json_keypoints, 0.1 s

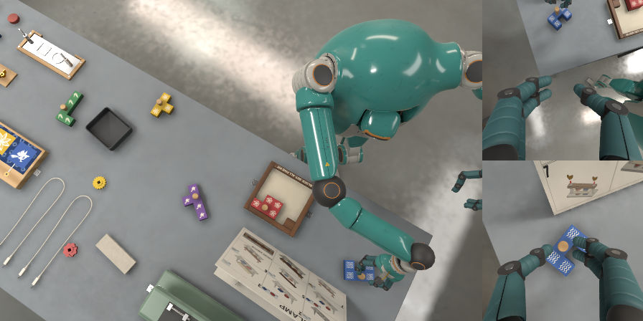R 611 -83 86, 24 -34 -91, -83 -56 -1, 30, tips 0 -24 145, 12 23 146, -12 23 146. L 399 172 280, 23 -35 -91, -83 -55 1, 34, tips 0 26 146, 12 -25 147, -12 -25 147. Base. Camera 526 -491 1283, -27 2 -96, 8 100 0
{"right": {"points": [582.3, -42.2, 195.0, 631.4, -69.3, 85.9, 589.8, -97.2, 85.7], "thumb": [0.0, -24.1, 145.3], "index": [11.5, 23.4, 146.4], "middle": [-11.5, 23.0, 146.3]}, "left": {"points": [371.6, 213.9, 389.5, 376.3, 157.3, 280.5, 420.9, 187.0, 280.2], "thumb": [0.0, 26.0, 145.8], "index": [11.5, -24.7, 146.9], "middle": [-11.5, -24.7, 146.9]}, "base": [0.0, 0.0, 0.000]}

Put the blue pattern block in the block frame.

{"right": {"points": [582.2, -42.7, 188.0, 632.8, -68.7, 79.0, 588.3, -98.7, 78.7], "thumb": [0.0, -26.1, 145.3], "index": [11.5, 25.4, 146.4], "middle": [-11.5, 24.9, 146.3]}, "left": {"points": [371.7, 213.9, 389.3, 376.2, 157.2, 280.2, 421.2, 187.1, 279.9], "thumb": [0.0, 26.5, 146.1], "index": [11.5, -25.0, 146.9], "middle": [-11.5, -25.0, 146.9]}, "base": [-0.2, -0.1, 0.000]}
